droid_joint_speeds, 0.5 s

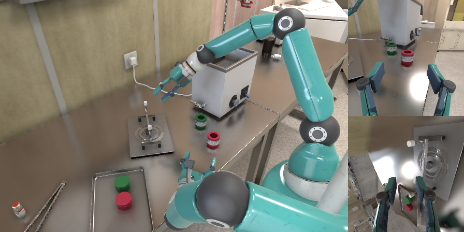R joints 26 18 100 43 26 4, 592 -376 182, 70 24 -67, -63 -21 -74, 36. L joints -10 65 103 82 72 18, 417 -152 81, -22 -98 0, -98 22 0, 78. Torso joints 538. Camera 420 463 710, 11 -80 -60, -99 -14 0

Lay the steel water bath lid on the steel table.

done
